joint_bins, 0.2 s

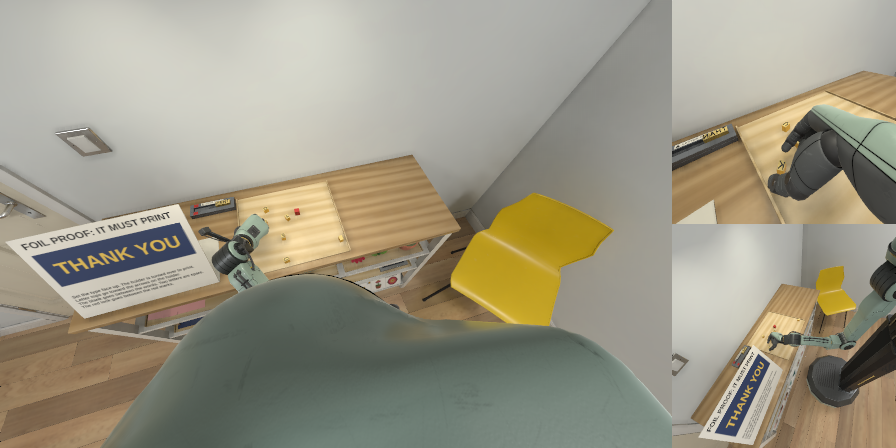R joints -24 0 113 -31 -74 91, 607 140 59, 48 35 -80, 57 -82 -2, 26, tips 19 25 149, 19 88 150, 8 52 90, -13 48 80. Torso joints 686. Base. Camera 94 -24 791, 49 -18 -85, -35 -94 0

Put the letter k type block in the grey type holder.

126 128 125 124 129 134 58 128 128 128 128 128 128 128 128 128 128 128 128 128 128 128 128
